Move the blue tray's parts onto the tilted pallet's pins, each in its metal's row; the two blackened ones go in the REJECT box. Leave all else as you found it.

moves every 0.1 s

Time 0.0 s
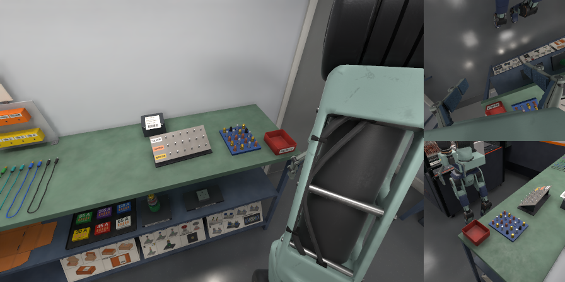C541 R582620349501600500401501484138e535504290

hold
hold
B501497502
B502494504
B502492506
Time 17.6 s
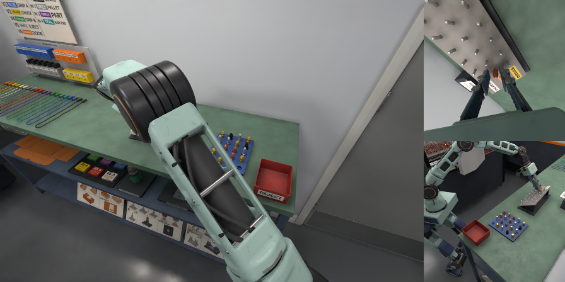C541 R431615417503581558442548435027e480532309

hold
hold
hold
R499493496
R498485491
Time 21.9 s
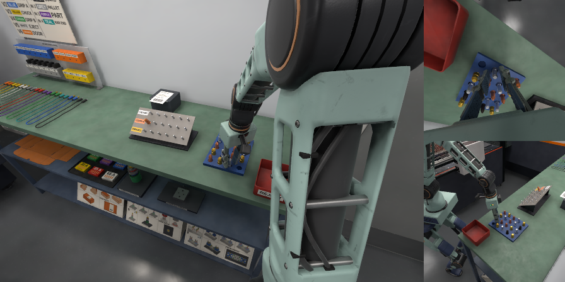C541 R517627370493599514410500457027e524505291

hold
hold
hold
hold
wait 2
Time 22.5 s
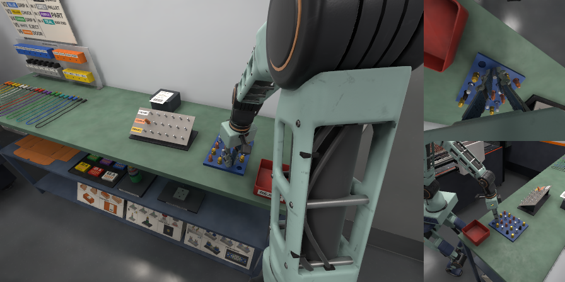C541 R517627370493599514410499457012e524505291

R500493500
R500483500
R500469500
R498460501
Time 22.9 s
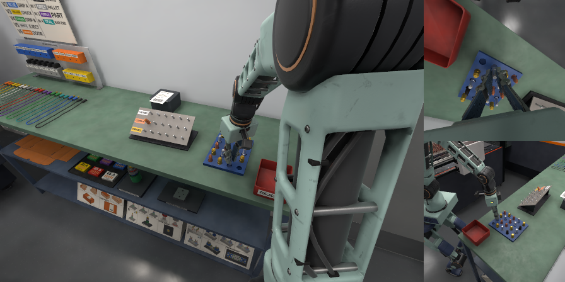C541 R517620370493599514410500457012e525503286

R489455505501500499500
R479457511502500499500
R467466518505499498500
R459475523508499497500
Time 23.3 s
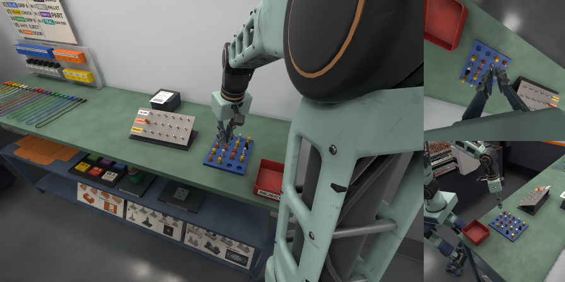C541 R509602375495598518410503457012e524502281

R455485525509499497500
R453490526510499498500
R453495525510499498500
R453496525510499497500
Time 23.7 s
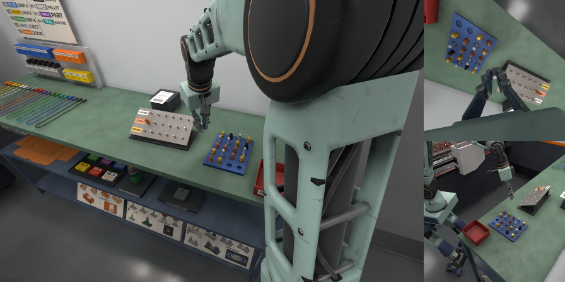C541 R489597385499595531411513456012e518503285

R452497526510499497500
R451498527510498498500e472510514
R453498526510498498500
R453498525510499497500
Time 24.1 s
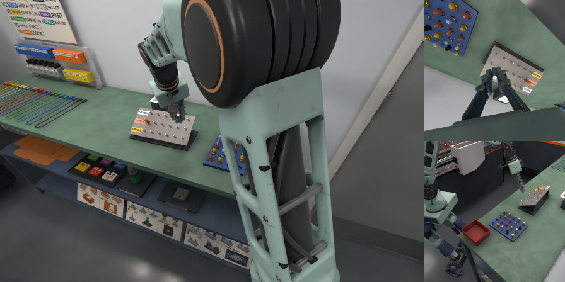C541 R468596397502590544413523457012e506508292

R453498526510499497500
R452499527511499497500
R454499527510499498500
R455500527509499498500
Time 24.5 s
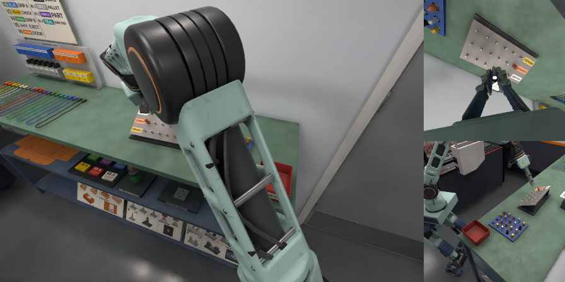C541 R447595408505583556414532460012e492517298

R459503526507499499500
R467506523504499499500
R479506518502499500500
R489507512
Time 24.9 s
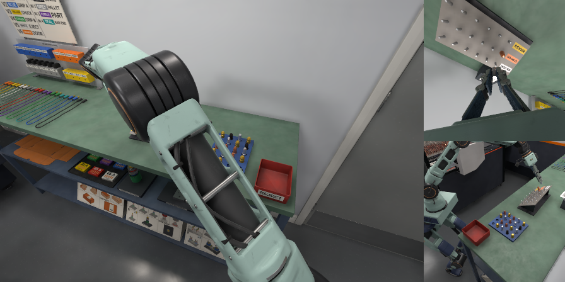C541 R432597417507579561415536462012e481529306

R496504506
hold
hold
hold
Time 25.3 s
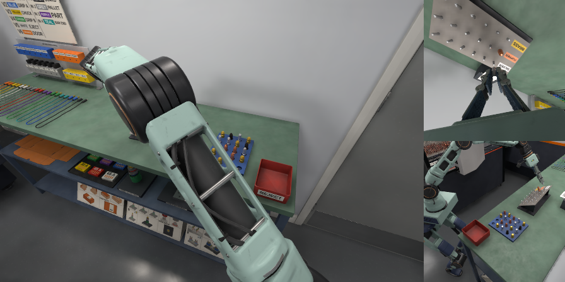C541 R431598419506579561415536461012e480530307

hold
R501506503
R502511506
R502512507
R502509505
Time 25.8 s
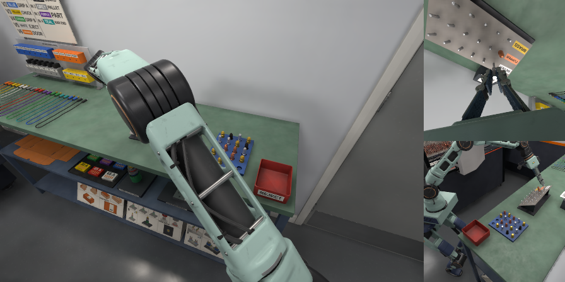C541 R432602421506579561415536461012e480532309

R501507504
R502508505
R502510506
R502512507
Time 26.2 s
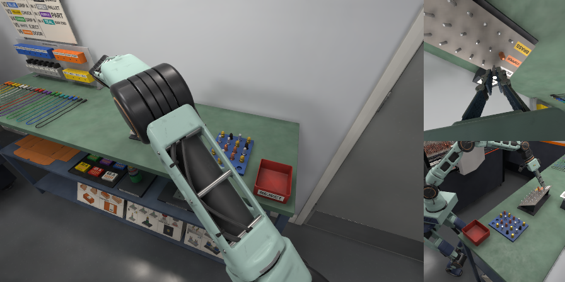C541 R432606423506579561415536461012e479534310

R502510506
R501507504
hold
R500501501
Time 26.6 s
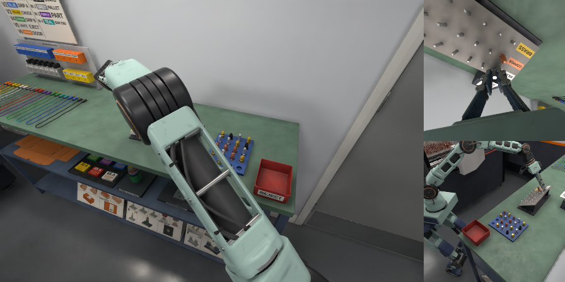C541 R433609425506579561415536461012e479536312

hold
hold
R500500500500500499515
hold
hold
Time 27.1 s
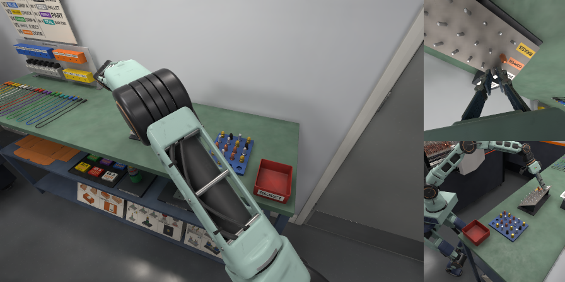C541 R433609425506579561415537461021e478536312

hold
hold
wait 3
R499494496
R499487492
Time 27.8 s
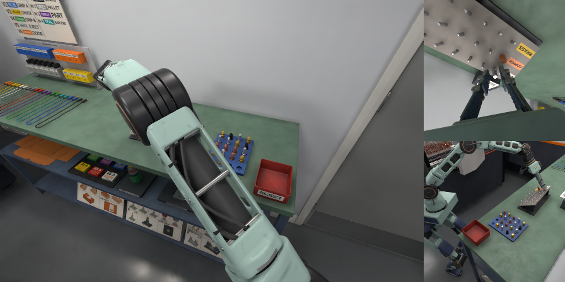C541 R433609425506579561415537461027e479536311

R501478484
R507476478499500500500
R522482473497500501500
R537493471494501501500
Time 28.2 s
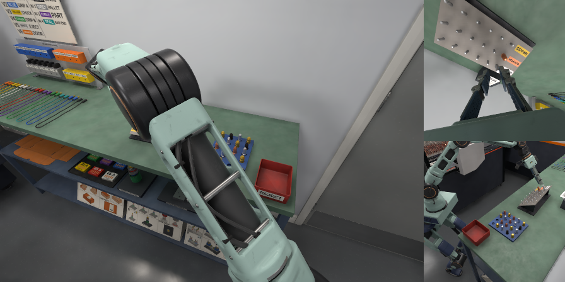C541 R437599416506580560415536461027e484525304

R545500471490502501500
R545503472487502502500
R545505473486502502500
R546505473486502502500
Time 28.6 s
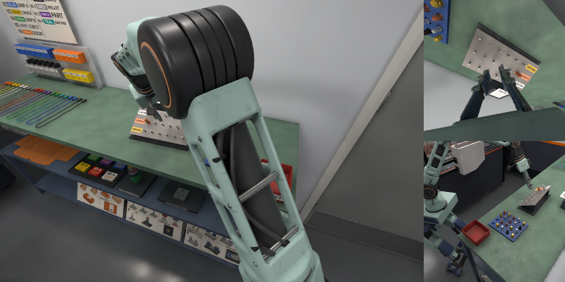C541 R456600403505588547413527458027e498514299

R545506473486502502500
R546506474486502501500
R547506474486502501500
R546506473486502502500
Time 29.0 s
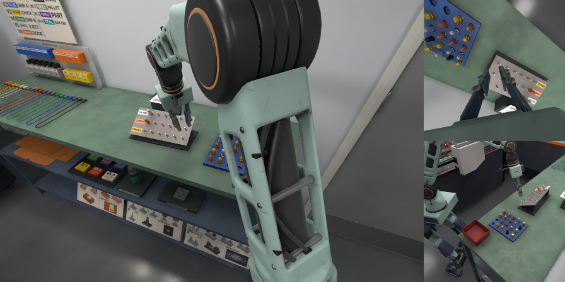C541 R476603392504596529412516456027e509509296

R545508474486502502500
R545510474486502502500
R544513475486502502500
R543516475487501501500
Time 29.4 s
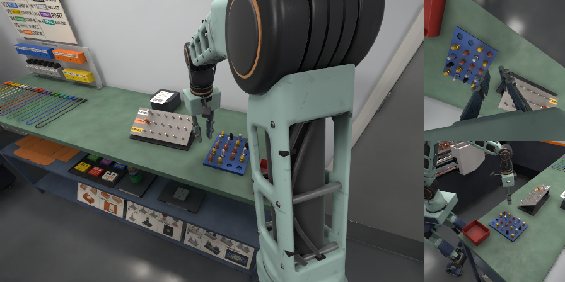C541 R493606382501599512410506456027e517507294

R535521480491501501500
R526523486495501500500
R515521492
R506516496
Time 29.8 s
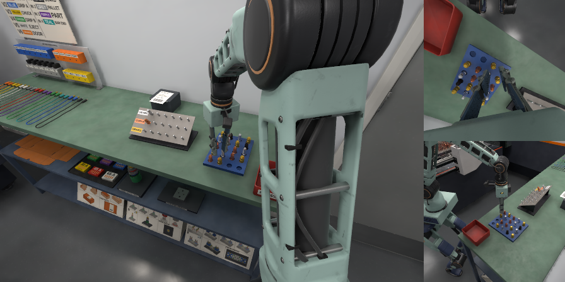C541 R507616374500600500410500457027e520507296

R502509499
R501502500500500500500
hold
hold
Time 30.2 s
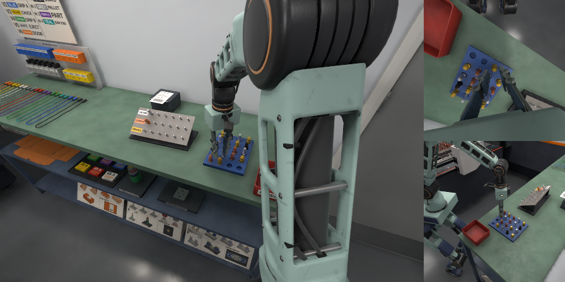C541 R508618374500600500410500457027e520507296

hold
R500504500
R501509500
R501514500
R501516500
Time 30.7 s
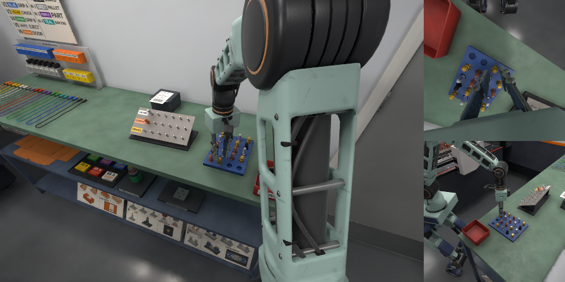C541 R508622374500600500410500457027e520508298

R500516500
R500514500
R500511500
R500507500
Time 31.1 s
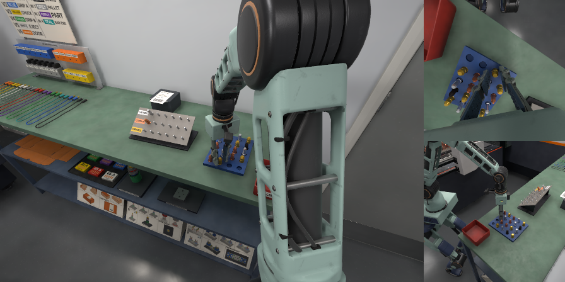C541 R508628374500600500410500457027e519509301

R500503500
R500501500
hold
R500500500500500500473
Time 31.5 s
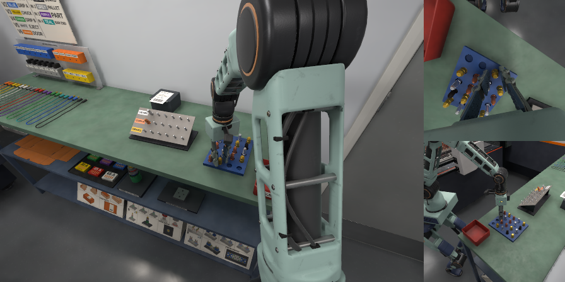C541 R508629374500600500410500457027e519510301

hold
hold
hold
hold
hold
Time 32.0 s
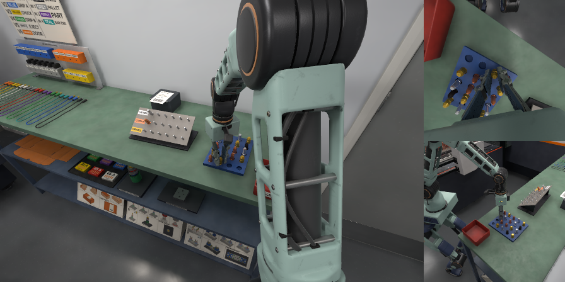C541 R508629374500600500410500457016e519510301

R500493500
R500484500
R499471500
R498461500
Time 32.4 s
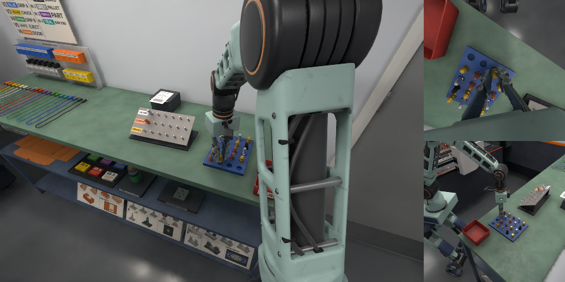C541 R508622374500600501410500457016e520508298

R491455502
R482455505502500499500
R469463508505499498500
R459473510507499497500
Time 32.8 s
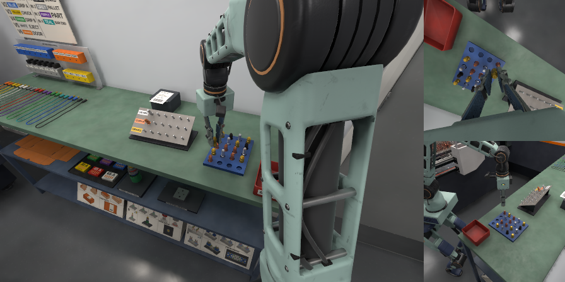C541 R500603376501600504410503457016e519505292

R453482511509499497500
R450488512509499497500
R450493512510499497500
R449496513510499497500
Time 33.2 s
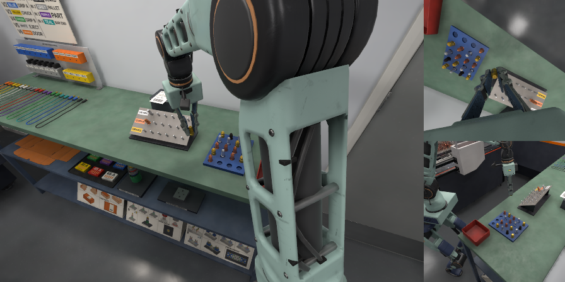C541 R479597381506598517411513457016e512507292

R449498512510498498500
R449498513510498498500
R449499513510499497500
R449500514510499497500
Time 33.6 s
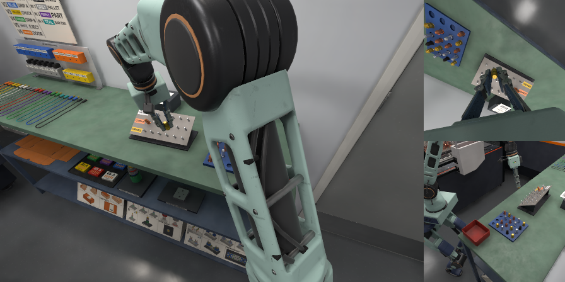C541 R457597386510594531413523458016e501511295

R449502515510499498500
R452505516510498498500
R454510519510498498500
R458516522509499498500
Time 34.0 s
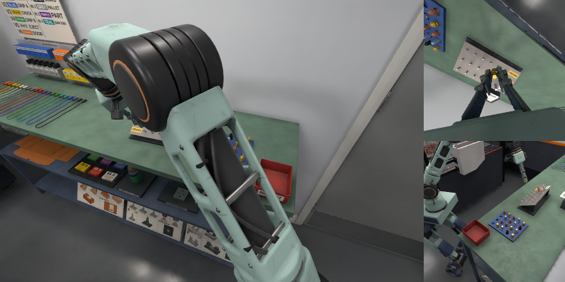C541 R435599393513589544414533460016e487521300

R470522523506499498500
R482525521504499499500
R492521516
R499514510
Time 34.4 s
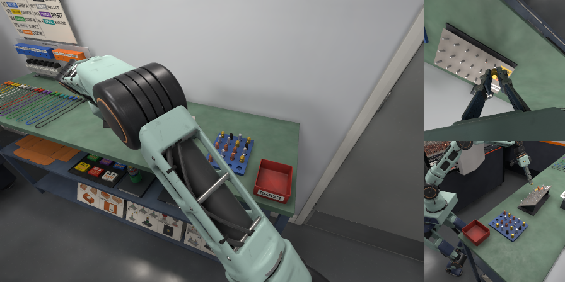C541 R426608401515585550415537461016e477532305

R502507505
hold
hold
hold
hold
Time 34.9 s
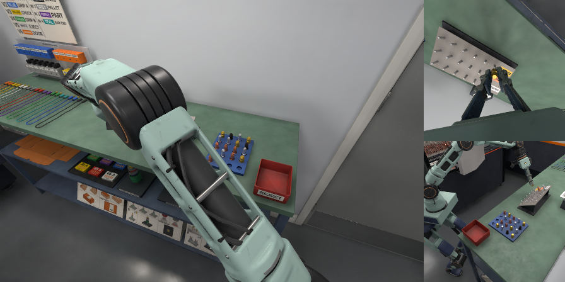C541 R426610402514585550415537461016e477533306

R501506503
R502511506499501500500
R502513506
R501510505
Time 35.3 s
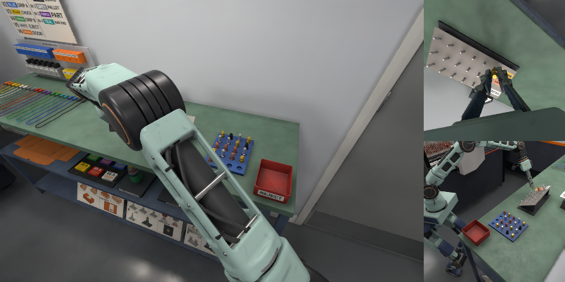C541 R427614404515586549415536462016e476535308

R501507504
R502507505
R503510506
R502512507
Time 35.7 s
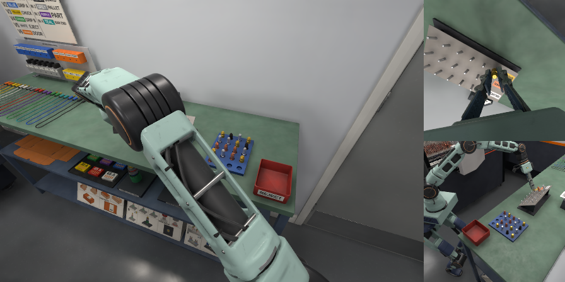C541 R427618407514586549415536462016e476537310

R502510506
R501507504
hold
hold
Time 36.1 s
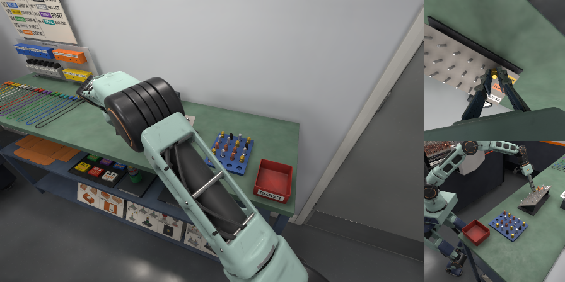C541 R428621408514586549415536462016e475539311

hold
R500500500500500500510
hold
hold
hold
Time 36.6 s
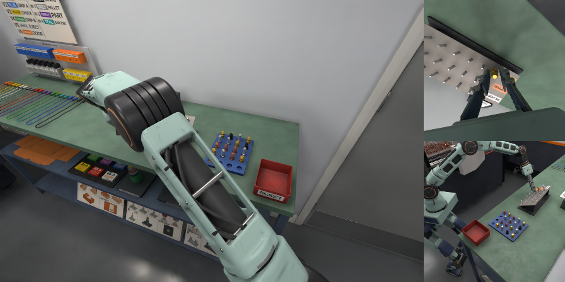C541 R428621408514586549415536462026e475539311

hold
hold
R499494496
R498486491
R497473484
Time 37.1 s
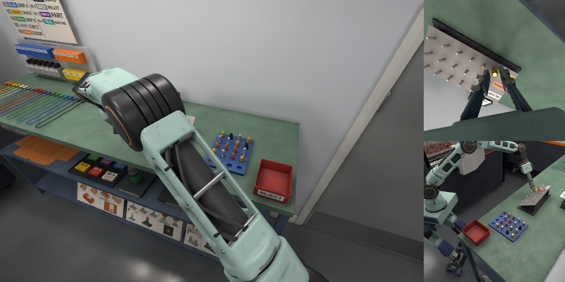C541 R427617406515586549415536462026e475537310

R500466478499500500500
R515466474496501501500
R531473474493502502500
R544483476491504503500
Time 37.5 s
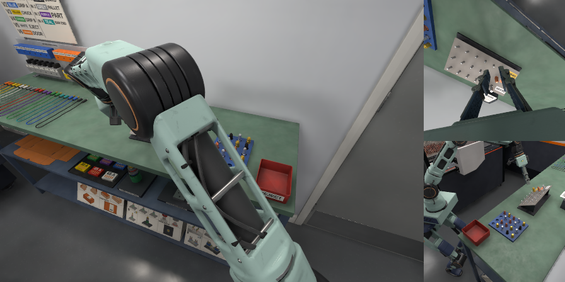C541 R435604395513589544414532461026e483525303

R550491478489504504500
R553498481488504505500
R553502484488504505500
R552504485488505504500
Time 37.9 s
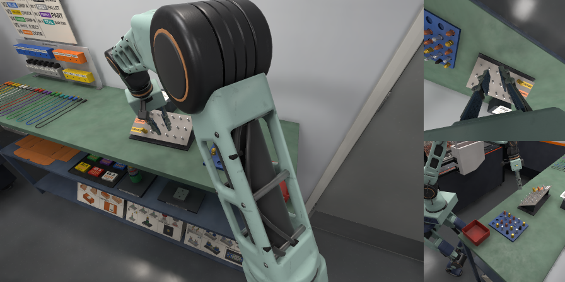C541 R455603388509595530410521462026e499513298

R553505486488505504500
R553507487488504504500
R553508486488504504500
R551511486488504504500
